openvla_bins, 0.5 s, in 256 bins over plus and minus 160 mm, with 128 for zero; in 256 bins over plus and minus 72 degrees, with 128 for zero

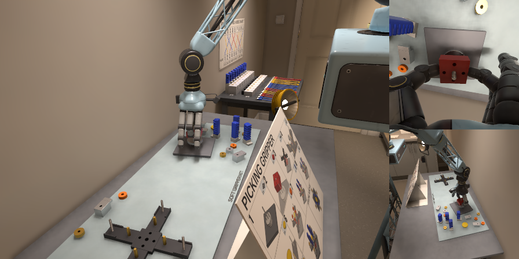R -1 10 967, 4 91 42, -20 42 -89, 50, tips 0 -39 164, 30 100 175, 0 35 163, -30 100 175. Camera 505, -4 -90 -43

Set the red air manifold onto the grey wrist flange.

128 141 134 128 128 128 59 128 128 128 128 128 128 128 128 128 128 128 128
